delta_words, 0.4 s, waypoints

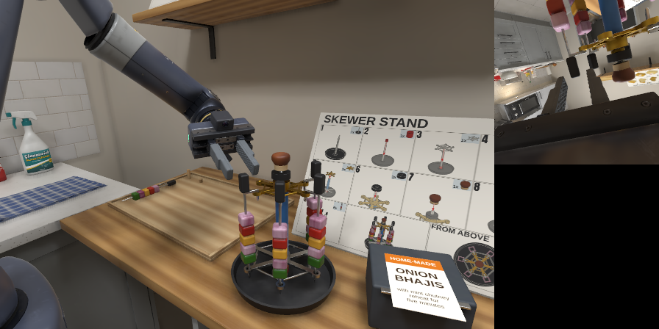R -17 136 417, 37 35 -86, 92 0 39, 33. Base. Camera 1272, -1 30 95, 100 5 0

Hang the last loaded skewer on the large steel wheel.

R left 30 away 66 tipaway 9 ccw 15 tipleft 6 B500500500
